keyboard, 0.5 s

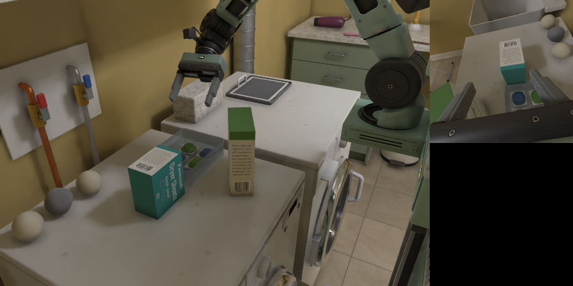R -70 360 824, -32 59 -74, -91 4 42, 88. Camera 591, -1 51 86, 100 3 0

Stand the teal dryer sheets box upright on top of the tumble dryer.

> a28 f54 s25 i7 e5 l2
